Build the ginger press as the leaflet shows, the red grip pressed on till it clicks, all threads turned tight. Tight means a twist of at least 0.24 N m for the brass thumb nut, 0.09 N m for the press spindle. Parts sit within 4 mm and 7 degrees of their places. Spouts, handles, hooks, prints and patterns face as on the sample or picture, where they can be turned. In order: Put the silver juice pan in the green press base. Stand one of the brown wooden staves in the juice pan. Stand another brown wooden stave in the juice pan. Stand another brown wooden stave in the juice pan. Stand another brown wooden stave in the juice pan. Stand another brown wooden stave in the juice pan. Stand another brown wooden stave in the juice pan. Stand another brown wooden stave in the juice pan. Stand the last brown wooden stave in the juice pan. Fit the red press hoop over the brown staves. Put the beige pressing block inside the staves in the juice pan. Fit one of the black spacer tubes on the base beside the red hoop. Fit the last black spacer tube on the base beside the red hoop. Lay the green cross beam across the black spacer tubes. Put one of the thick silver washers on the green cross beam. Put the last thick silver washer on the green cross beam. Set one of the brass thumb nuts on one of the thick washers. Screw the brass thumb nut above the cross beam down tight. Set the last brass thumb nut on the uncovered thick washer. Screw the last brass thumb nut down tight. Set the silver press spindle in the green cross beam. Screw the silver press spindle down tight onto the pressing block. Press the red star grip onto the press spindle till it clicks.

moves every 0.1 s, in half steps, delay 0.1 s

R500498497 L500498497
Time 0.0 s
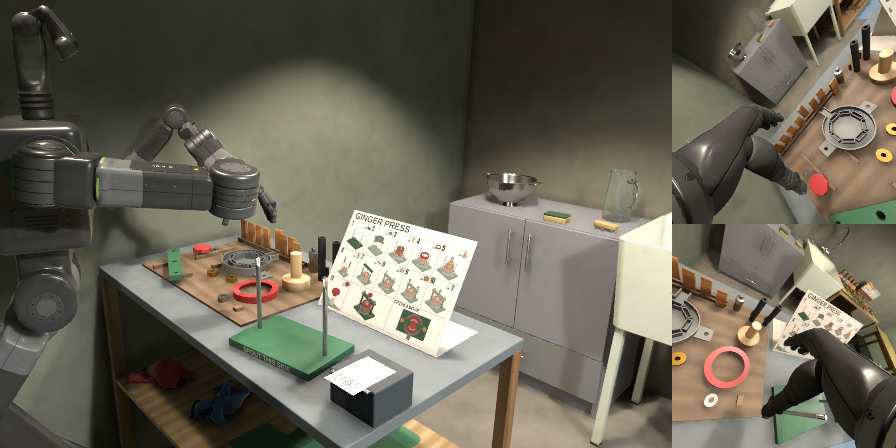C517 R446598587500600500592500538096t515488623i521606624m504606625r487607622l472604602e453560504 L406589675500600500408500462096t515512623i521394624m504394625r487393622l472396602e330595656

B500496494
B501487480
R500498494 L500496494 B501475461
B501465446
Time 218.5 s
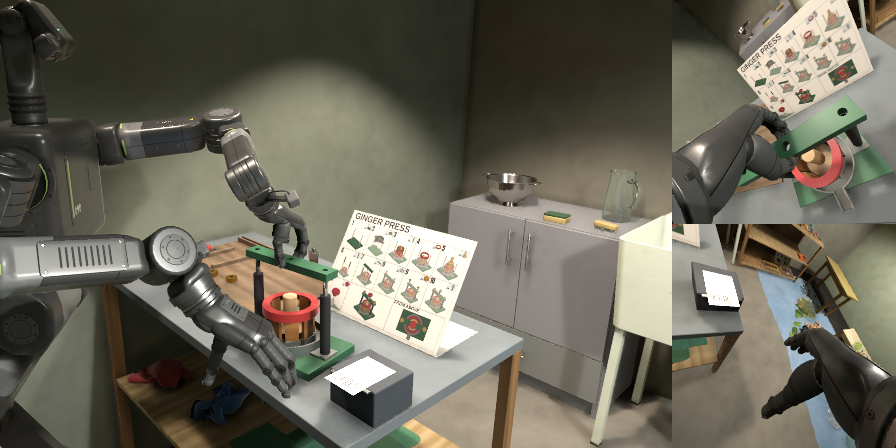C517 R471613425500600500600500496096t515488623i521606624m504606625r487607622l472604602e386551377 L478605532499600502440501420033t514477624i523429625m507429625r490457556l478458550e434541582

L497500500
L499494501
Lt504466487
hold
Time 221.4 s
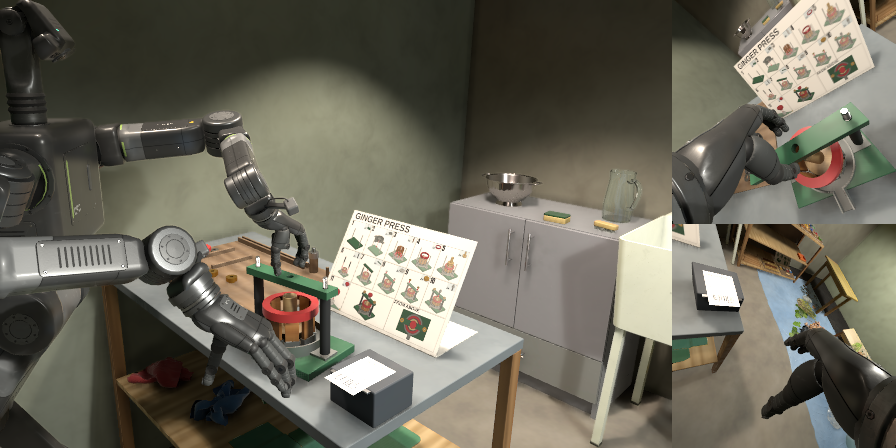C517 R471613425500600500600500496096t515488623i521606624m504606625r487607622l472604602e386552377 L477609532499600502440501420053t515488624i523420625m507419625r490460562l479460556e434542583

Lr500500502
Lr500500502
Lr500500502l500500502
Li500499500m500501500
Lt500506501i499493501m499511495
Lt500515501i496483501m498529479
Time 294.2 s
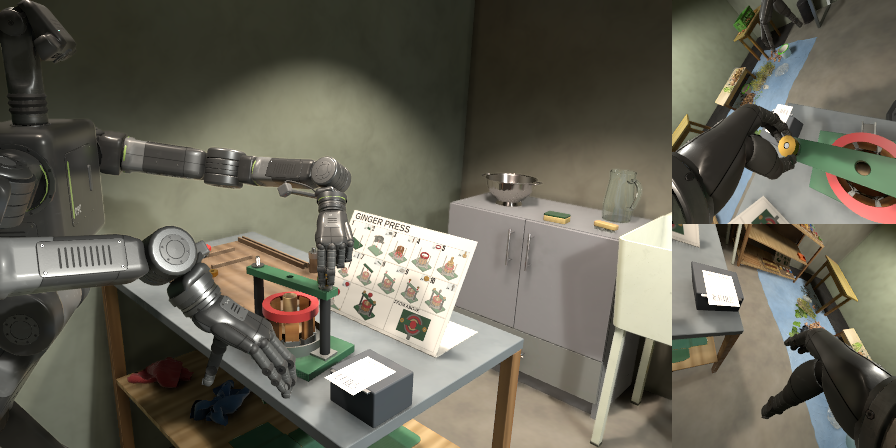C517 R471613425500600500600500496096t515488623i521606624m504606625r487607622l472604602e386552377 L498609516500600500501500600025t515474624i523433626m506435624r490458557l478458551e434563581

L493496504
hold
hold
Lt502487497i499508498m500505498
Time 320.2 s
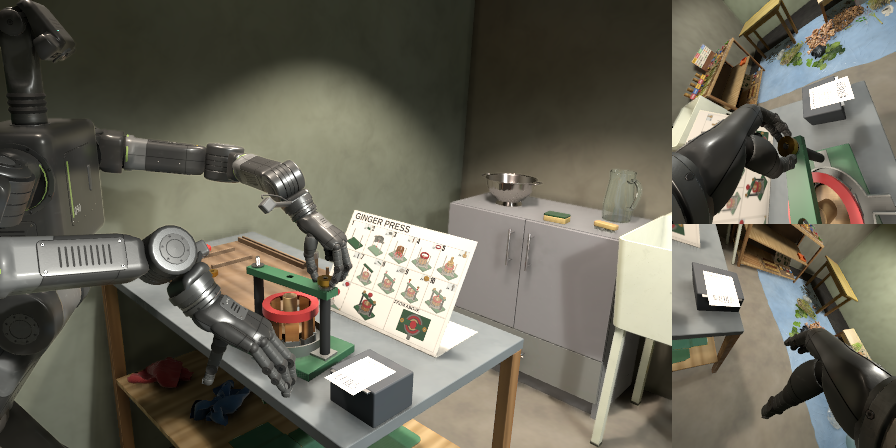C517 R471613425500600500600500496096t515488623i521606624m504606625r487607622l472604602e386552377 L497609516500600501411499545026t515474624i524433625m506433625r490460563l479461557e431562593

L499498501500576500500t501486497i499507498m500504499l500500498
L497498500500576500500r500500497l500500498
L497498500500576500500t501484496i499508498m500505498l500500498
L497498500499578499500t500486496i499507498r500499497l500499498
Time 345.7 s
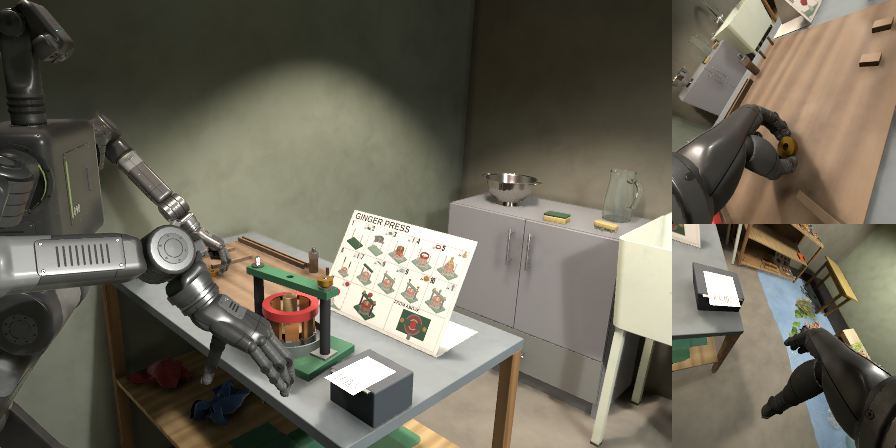C517 R471613425500600500600500496096t515488623i521606624m504606625r487607622l472604602e386552377 L409654638500600500400500492033t515477624i524430625m507429625r490460566l479461559e330550646

Lt500496500i500505500m500505500
Lt500499500i500501500m500501500
Lt501491498i499504499m500503499r500500499l500500499
Lt501482495i499507498m499506497r500500497l500500498
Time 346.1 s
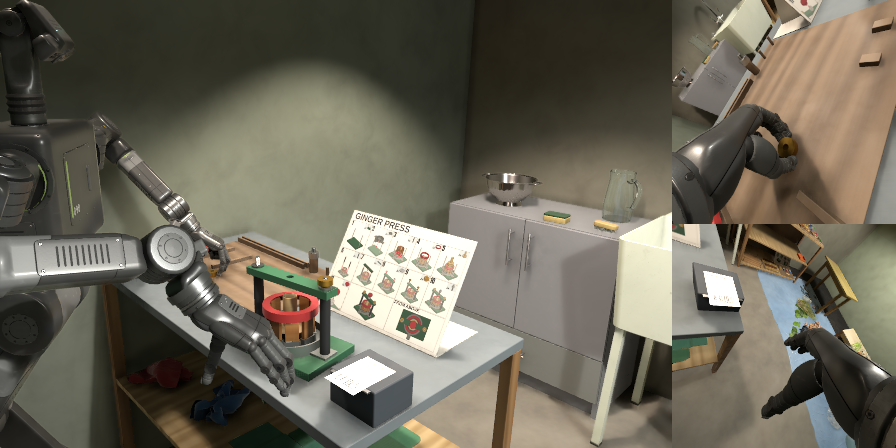C517 R471613425500600500600500496096t515488623i521606624m504606625r487607622l472604602e386552377 L409654638500600500400500492029t515476625i524433626m507432626r490460566l479461559e330550646

Lt502478493i499510497m499509496l501500497
Lt501480494r500500497
L503492500t501480494i498511497m500511496r500500497l501499497
L501480499i498511497
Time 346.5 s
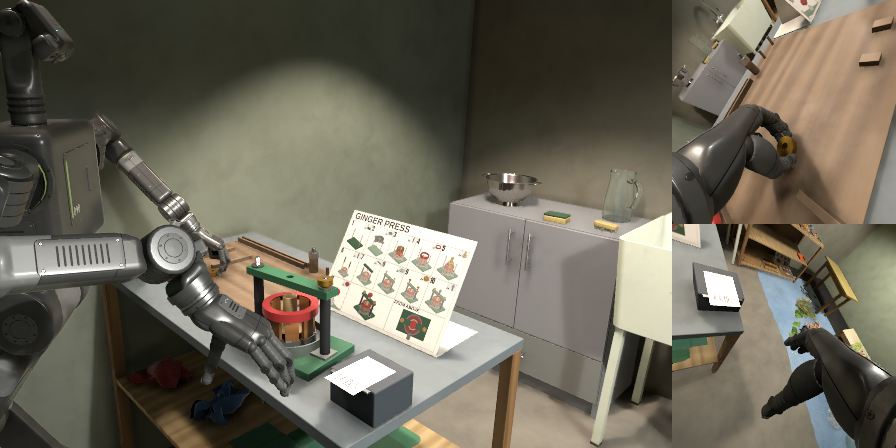C517 R471613426500600500600500496096t515488623i521606624m504606625r487607622l472604602e386552377 L409654638500600500400500492025t516473624i524434625m506432625r490460563l479461556e330550646

L508460491500496500500r500500497l500500498
L522438477500490500500r500499497l500500498
L544422457500484500500
L564418434500476503500
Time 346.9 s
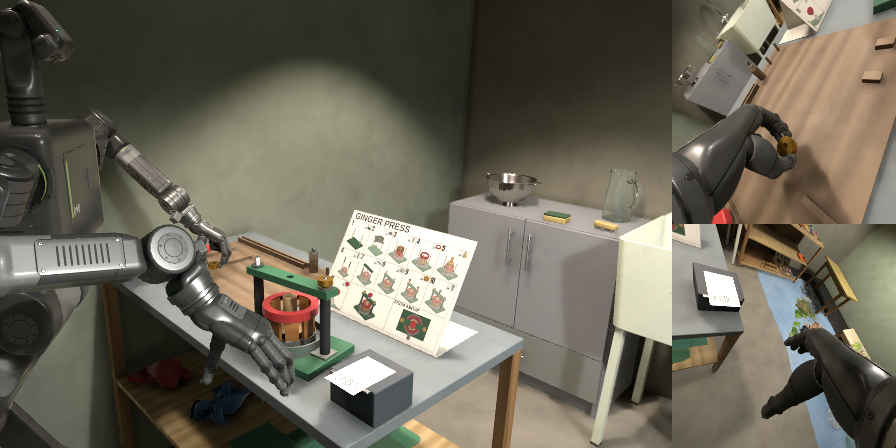C517 R471613426500600500600500496096t515488623i521606624m504606625r487607622l472604602e386552377 L411645635500600500401500488025t515473624i524434625m506432625r490459559l479460553e328548645

L579420418500468500500r500499498l500499498
L586422410500464500500
L587422412500464500500
L587422412500466500500r499499499l500499499
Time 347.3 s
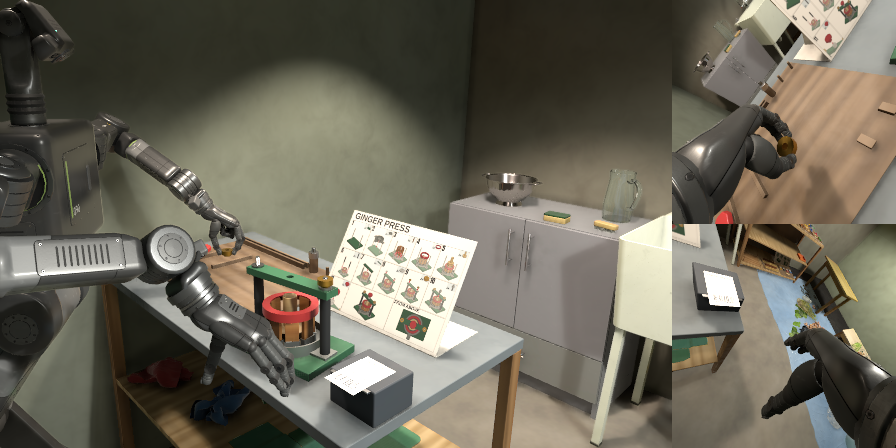C517 R471613425500600500600500496096t515488623i521606624m504606625r487607622l472604602e386552377 L426629619500600500406500467025t515473624i524434625m506432625r490458557l478459551e336550648

L584424412501464501500
L580426411501464501500e671500486
L574432402501462501500e683490465
L561442393500460500500e683484442
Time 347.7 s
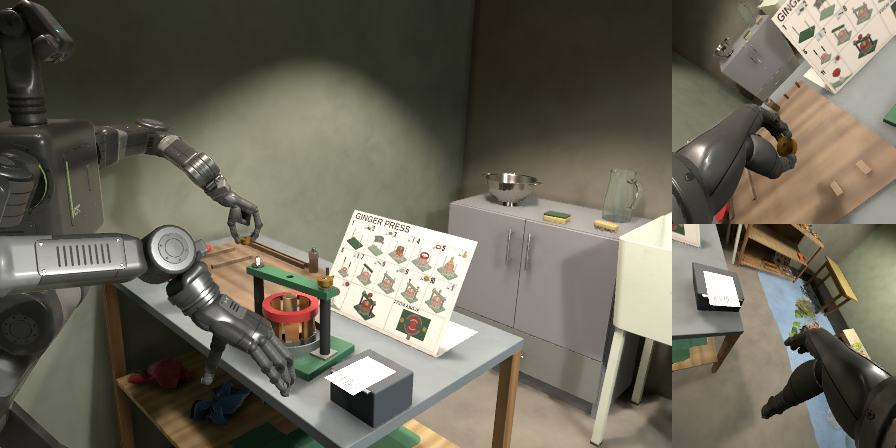C517 R471613426500600500600500496096t515488623i521606624m504606625r487607622l472604602e386552377 L443614602500600500416500445025t515473624i524434625m506433625r490458556l478459551e366553649

L547456379500458500500e682490417
L535466368500456500500e676480394
L529468362500456500500e663456371
Re499498499 L527470362501456501500e640428351
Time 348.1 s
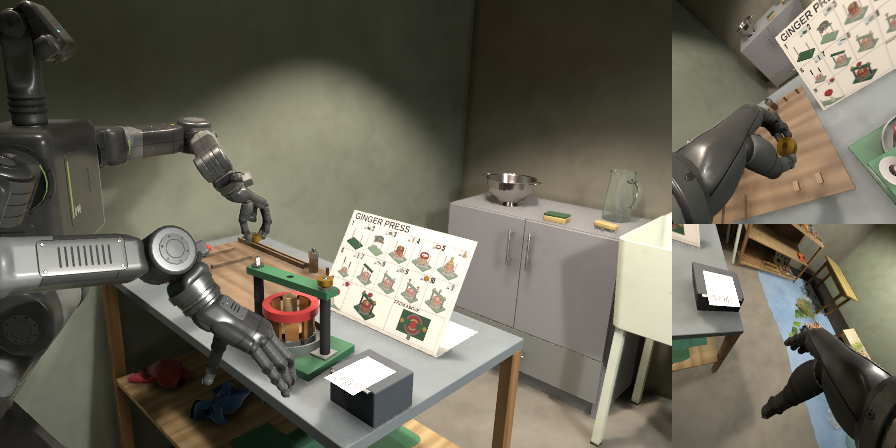C517 R471613425500600500600500496096t515488623i521606624m504606625r487607622l472604602e386552377 L452606577500600499436500423025t515473624i524434625m506433625r489458556l478459551e402550634

L524472368500458500500e610414345
L520482381500462500500e579418351
L515490412500470500500e547440384
L507500449500482500500e524466429
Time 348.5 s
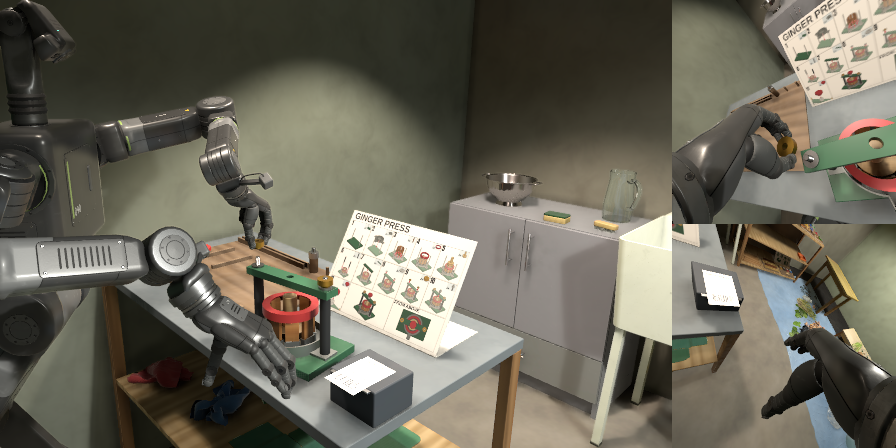C517 R471613425500600500600500496096t515488623i521606624m504606625r487607622l472604602e386552377 L457602552500600501460501409025t515473624i524434625m506433625r489458556l478459551e425535604

L504504479497492500500e509486467
hold
hold
hold
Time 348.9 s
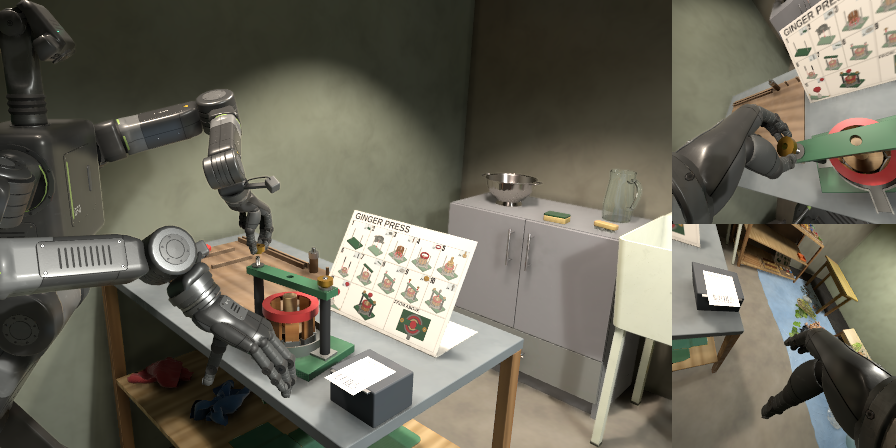C517 R471613425500600500600500496096t515488623i521606624m504606625r487607622l472604602e386552377 L458602547500600500465500406025t515473624i524434625m506433625r489458556l478459551e429531595

hold
Lt500480494r500499499
hold
L496498504
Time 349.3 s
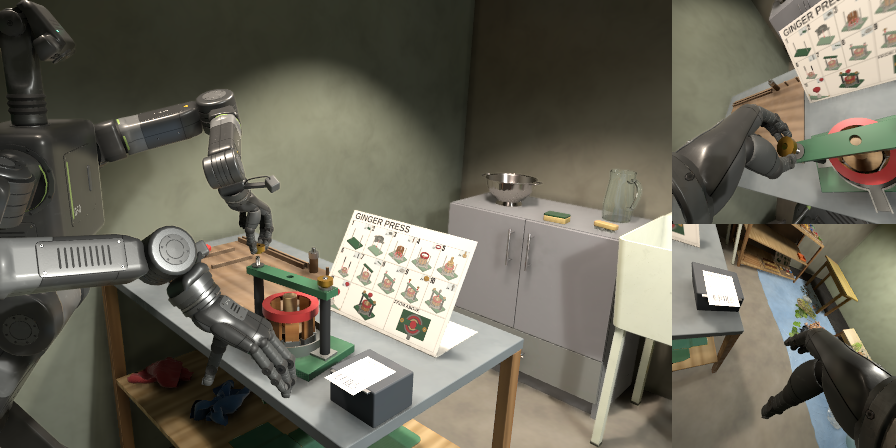C517 R471613425500600500600500496096t515488623i521606624m504606625r487607622l472604602e386552377 L458602547500600500465500406025t515473624i524434625m506432625r490457556l478458551e429531595

hold
L494498503
hold
hold
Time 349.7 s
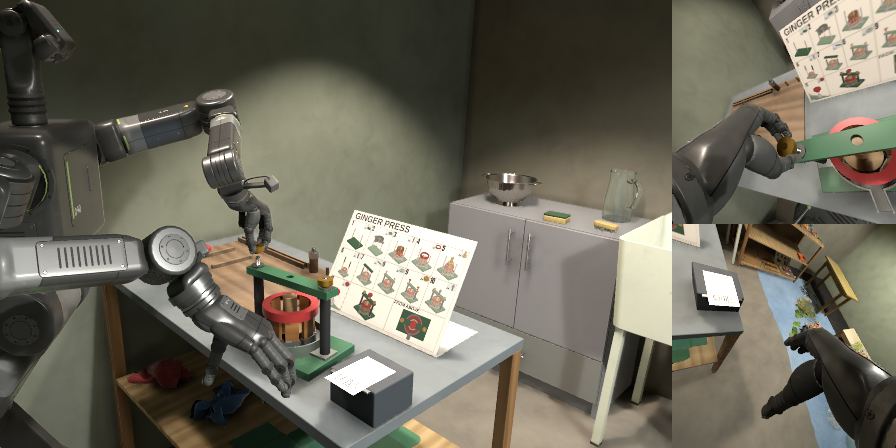C517 R471613425500600500600500496096t515488623i521606624m504606625r487607622l472604602e386552377 L458602547500600500465500406025t515473624i524434625m506432625r490457556l478458551e428531595

hold
L500500503501500499500e500490494
L500504503e501488487
L500506503503500497500e501486487
L499510501503500497500e503492486
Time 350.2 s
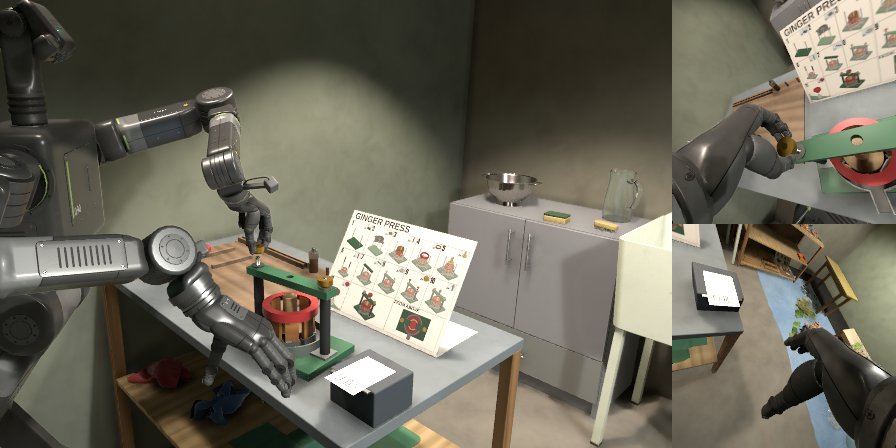C517 R471613425500600500600500496096t515488623i521606624m504606625r487607622l472604602e386552377 L458603547501600500465500406025t515473624i524434625m506432625r490457556l478458551e428529594

L499512501e503496489
L497512503e503502494
L499510504e501502499
L500508503
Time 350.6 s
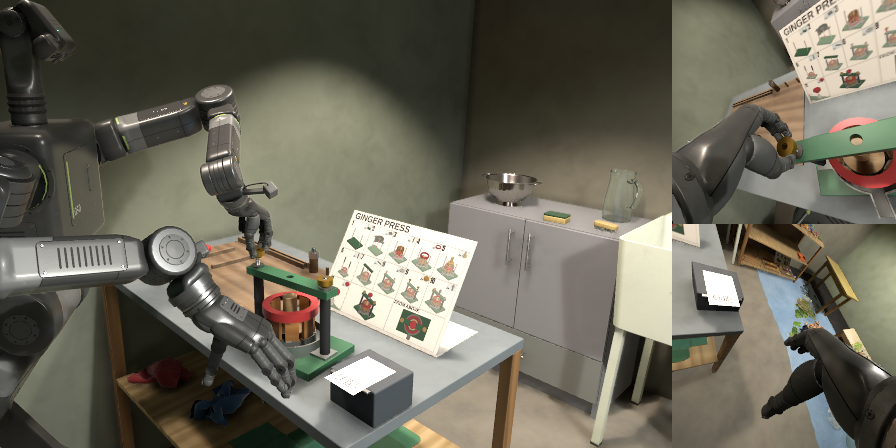C517 R471613425500600500600500496096t515488623i521606624m504606625r487607622l472604602e386552377 L458605547502600502465502406025t515473624i524435625m506432625r490457556l478458551e429529593

L499504501
hold
hold
L499504501
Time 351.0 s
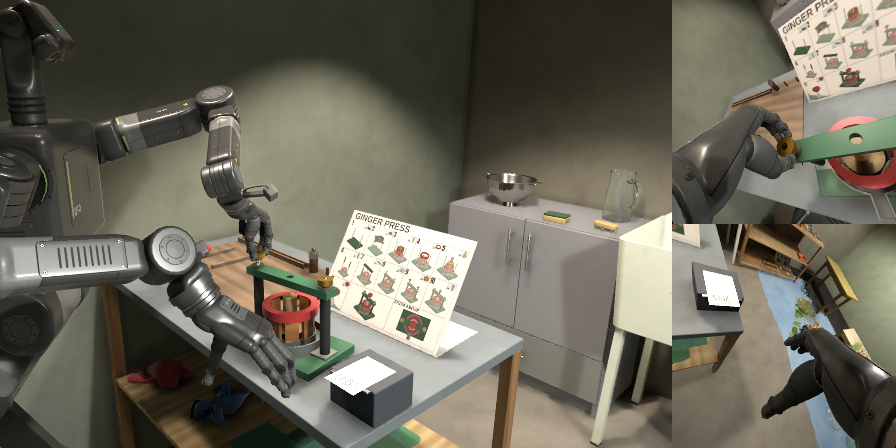C517 R471613425500600500600500496096t515488623i521606624m504606625r487607622l472604602e386552377 L458606547502600501465502406025t514473624i524435625m506432625r490457556l478458551e429529592

L499508501
L497510503
L497508503500504500500
L497504503500528500500
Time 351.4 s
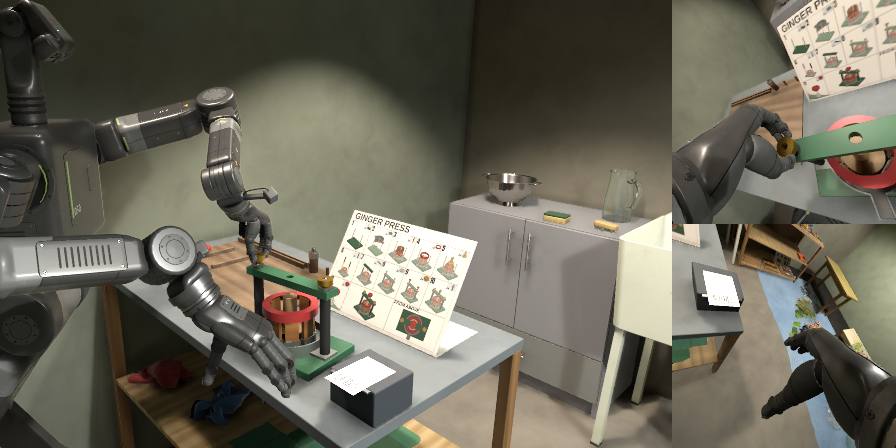C517 R471613425500600500600500496096t515488623i521606624m504606625r487607622l472604602e386552377 L458608547502600501465502406025t515473624i524435625m506432625r490457556l478458551e429530592

L499504501500554500500
L500504503500570500500
L500504503500574500500e477484544
L500504503500576500500
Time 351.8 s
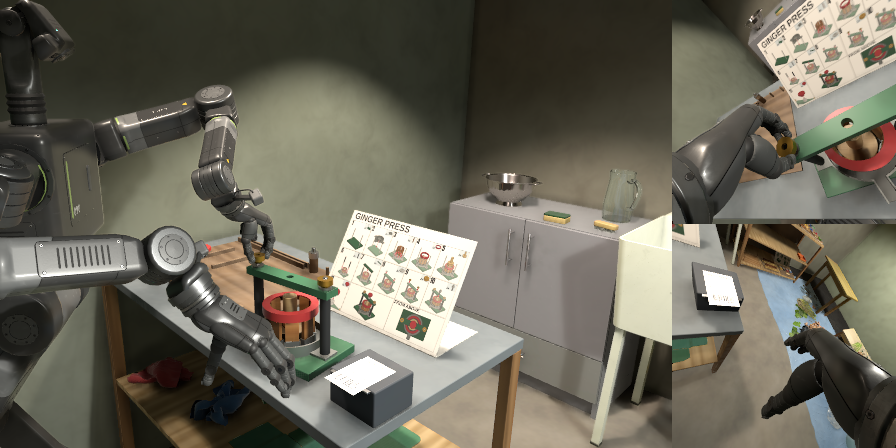C517 R471613425500600500600500496096t515488623i521606624m504606625r487607622l472604602e386552377 L458608547502600501439502421025t515473624i524435625m506433625r490457556l478458551e427529597

L499504501500576500500
L500504503499574501500e466492559
L500504503499574501500
L500504503500576500500
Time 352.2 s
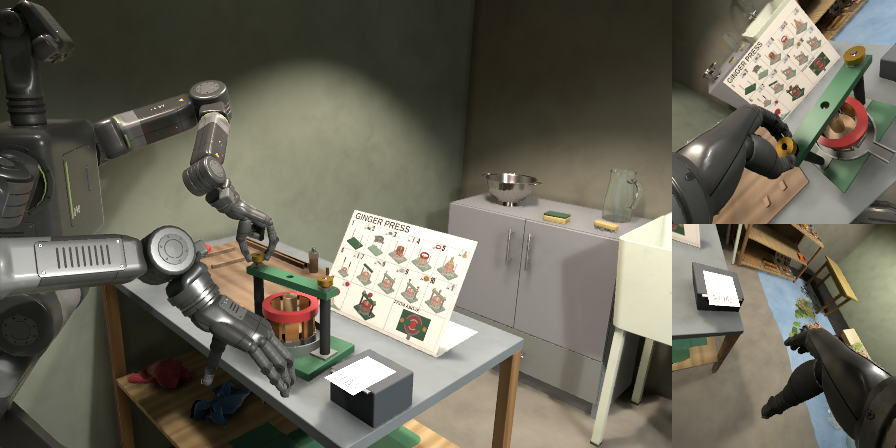C517 R471613425500600500600500496096t515488623i521606624m504606625r487607622l472604602e386552377 L458608547502600500408502460025t514474624i524435625m506433625r490457556l478458551e421526608

L500504503500576500500e456502560
L500504503500576500500
L500504503499574499500
L500504503497574500500e461514546
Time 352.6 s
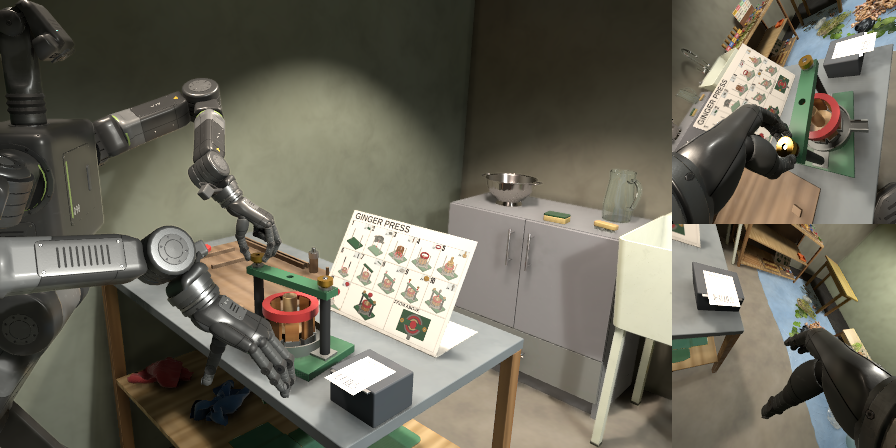C517 R471613425500600500600500496096t515488623i521606624m504606625r487607622l472604602e386552377 L458608547501600499401501510025t514474624i524435625m506433625r490457556l478458551e413526619

L500506503499574501500e467524543
L500506503499572501500
L499506501500566500500
L500504500500560500500t502480494
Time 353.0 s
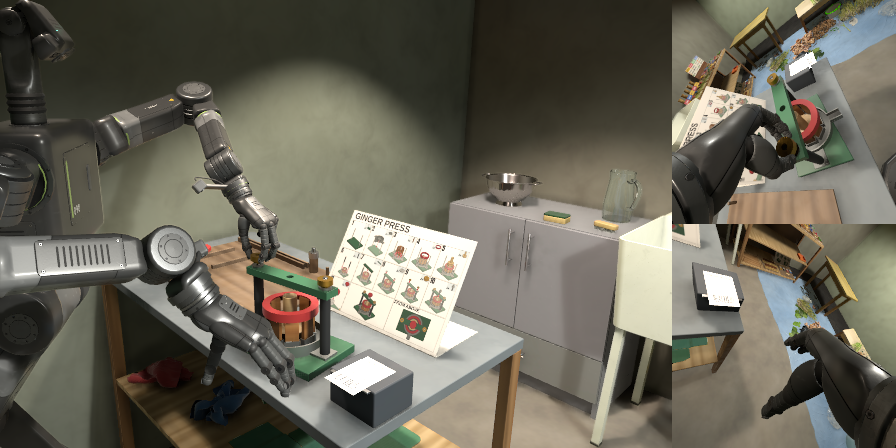C517 R471613425500600500600500496096t515488623i521606624m504606625r487607622l472604602e386552377 L457608547500600498417501556025t515474624i524435625m506433625r490457556l478458551e406528627

L501504501500554500500e500506503
L501504501499550499500e498552523
L501504501497556500500e501586528
L500504503499566501500
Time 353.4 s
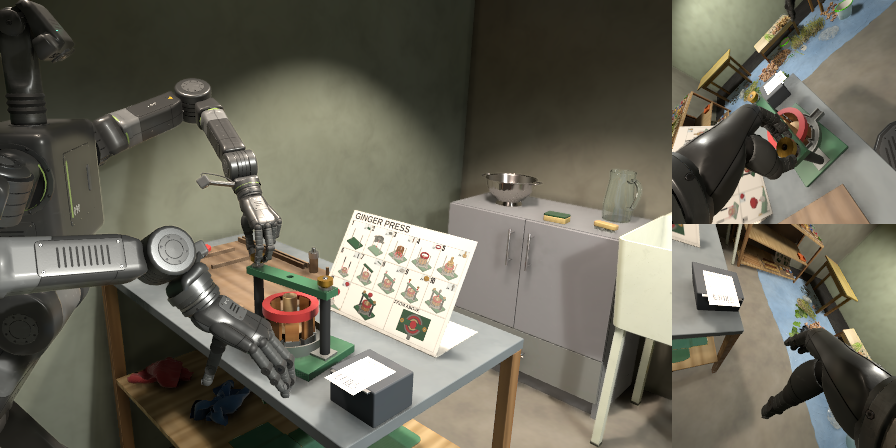C517 R471613425500600500600500496096t515488623i521606624m504606625r487607622l472604602e386552377 L457608547500600499444501583025t516474624i524436625m506434624r490457556l478458551e406528627

L500504503499574501500
L500504500499576501500
L500504500497558500500
L500504500497530500500
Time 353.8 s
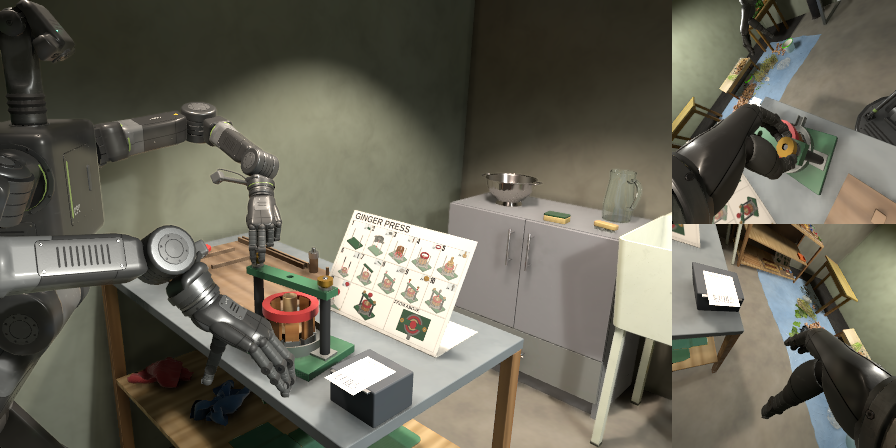C517 R471613425500600500600500496096t515488623i521606624m504606625r487607622l472604602e386552377 L457608547498600499487501599025t516474624i524436625m506434624r490457556l478458551e408542628

hold
Lt498479494m500508497
hold
Lt499485496i499506498m500506498
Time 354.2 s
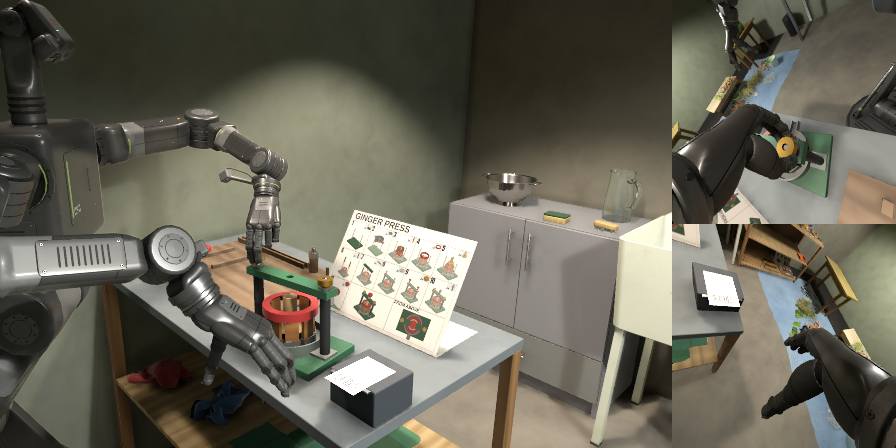C517 R471613425500600500600500496096t515488623i521606624m504606625r487607622l472604602e386552377 L457608547498600498500502600025t517474624i524436625m506434624r490457556l478458551e410544627

Lt500496499i500502499m500502499
L500502500t501501500i500499500m500499500
Lt501501500i500499500m500499500
L500500500500494500500t500501500i500498500m500498500
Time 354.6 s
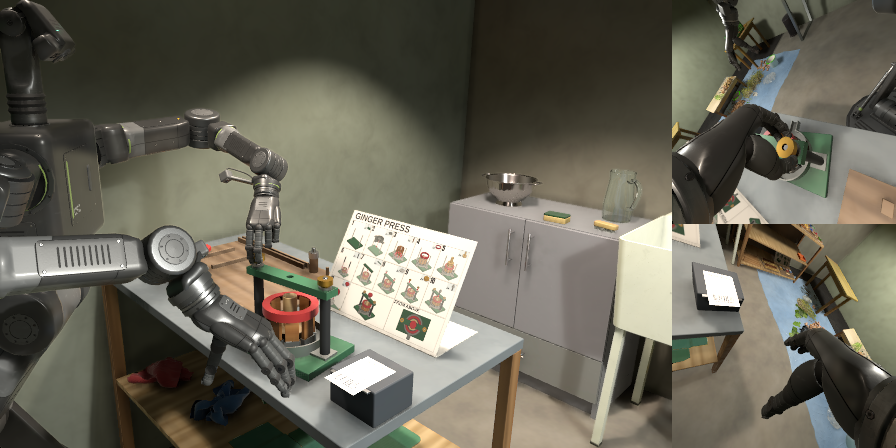C517 R471613425500600500600500496096t515488623i521606624m504606625r487607622l472604602e386552377 L457609547498600498500502600028t517477624i524435625m506433624r490457556l478458551e410544627

L500496503501466499500t500502500i500497500m500497500e485470510
L499492504504436496500t500503500i500496500m500496500
L497492503503426497500e475428509
L497494500501434499500t500501500m500499500e487428493
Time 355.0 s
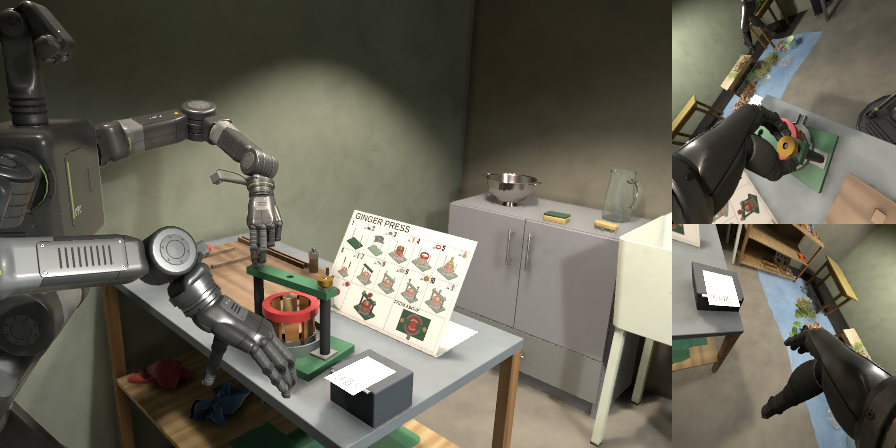C517 R471613425500600500600500496096t515488623i521606624m504606625r487607622l472604602e386552377 L458608547500600500473500596034t517479624i524431625m506430624r490457556l478458551e407539629

L499498501500442500500t499500500i500497500m500499500r500502504l500501503
L499500501500444500500r500501503e498448482
L499498501499444501500m500499500r500502507l501502506e497486497
L499498501499442501500t499500500m500499501r500500504l501501504e500526508
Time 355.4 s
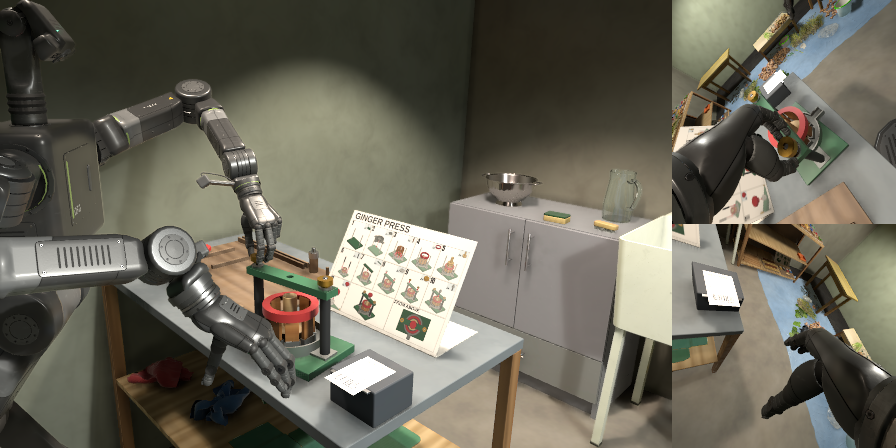C517 R471613425500600500600500496096t515488623i521606624m504606625r487607622l472604602e386552377 L457608547500600500437499578037t516480624i524428625m506428624r490458559l478459553e406526627

L500498503500440500500r500500504e503554517
L500498503501428499500r500500502l500500502e516558504
L500498503501414499500r500500502
L506498500499426499500r500500502l500500502
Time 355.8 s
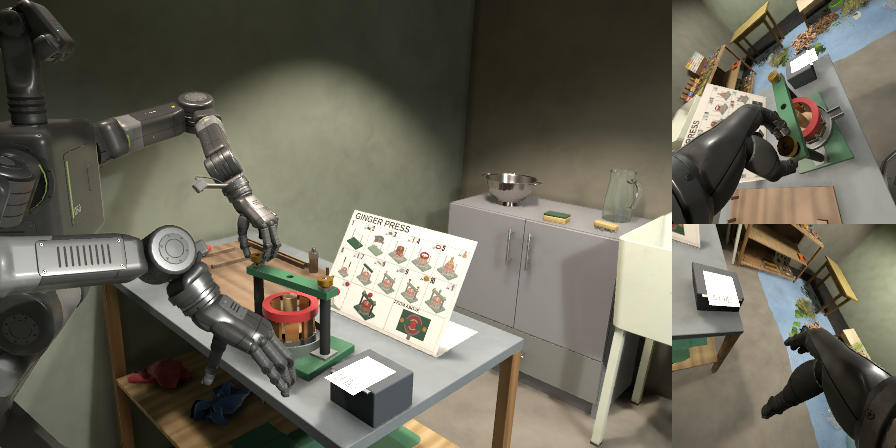C517 R471613425500600500600500496096t515488623i521606624m504606625r487607622l472604602e386552377 L457608548499600500410499543037t515480624i524428625m506427625r490459564l478461557e406534628

L510498498499460499500r500500502
L516500507r500501501
L519498521r500501501l501500501
L526498528t499497500
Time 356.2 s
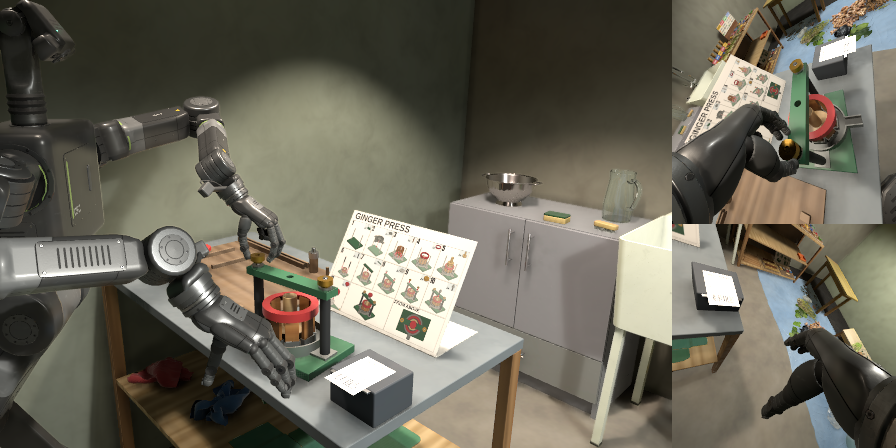C517 R471613425500600500600500496096t515488623i521606624m504606625r487607622l472604602e386552377 L459608548500600500402500518040t516483624i524428625m506427625r490459565l478461559e411537625

L533500523
L537500508t498493500
L538500489t500492500
L529498475t502491500
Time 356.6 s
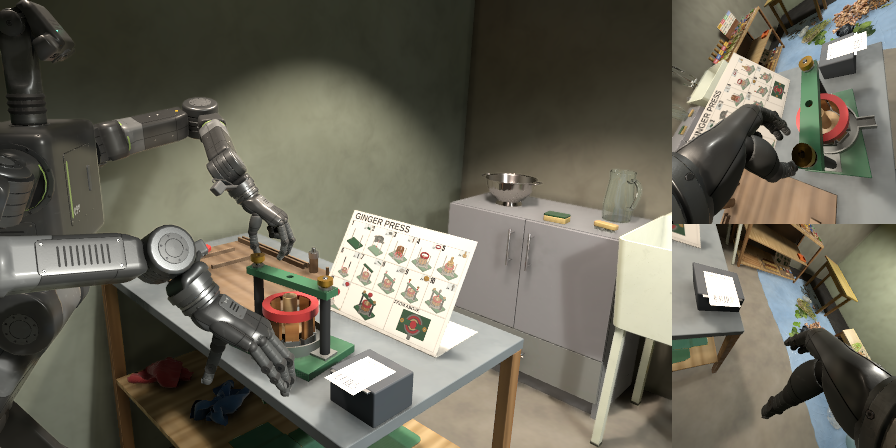C517 R471613426500600500600500496096t515488623i521606624m504606625r487607622l472604602e386552377 L465608551500600500402500518040t512482625i524428625m506427625r490460566l479461560e410537626

L516500466500500500500t503494499
L501498462t505496500
L486500462t506499500e522498474
L472500471t506503501e514496483
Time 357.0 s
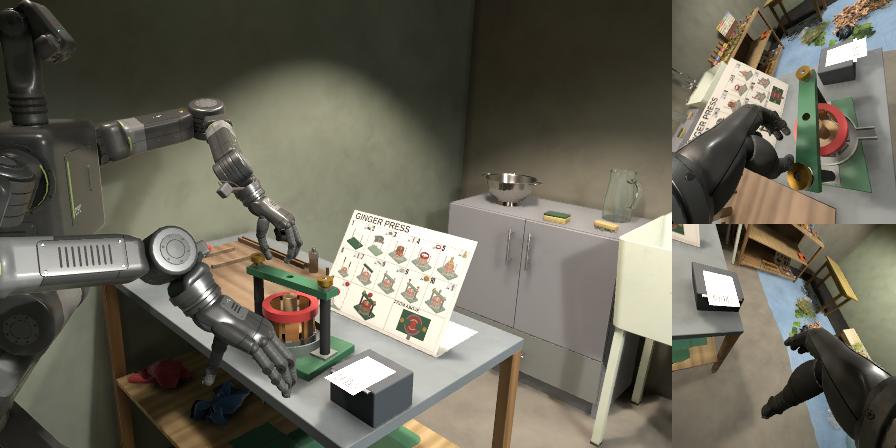C517 R471613425500600500600500496096t515488623i521606624m504606625r487607622l472604602e386552377 L469608545500600500402500518030t512472624i524428625m506427625r490460566l479461560e415538621

L463500481t505506501e505494491
L458502498t503508501
L462500514t501507500
L469500526t498507500
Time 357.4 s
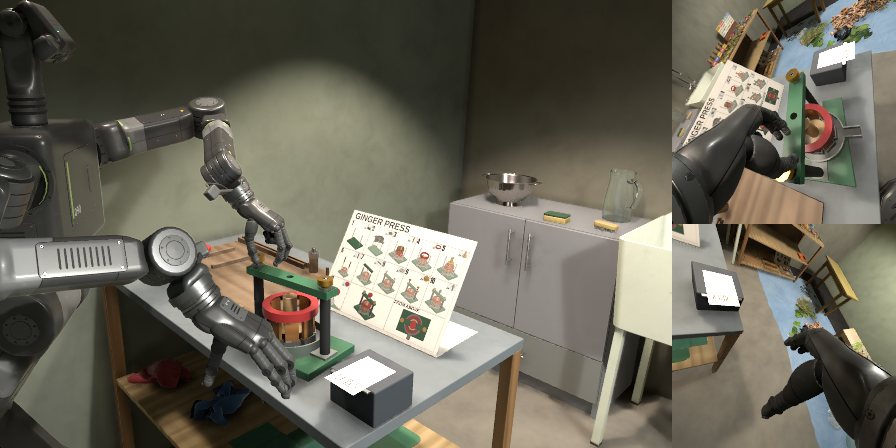C517 R471613425500600500600500496096t515488623i521606624m504606625r487607622l472604602e386552377 L462608542500600500402500518034t519476624i524427625m506427625r490460566l479461560e416537619

L481500534
L495500540t496503500
L509500537t497501500
L525498529t496499500
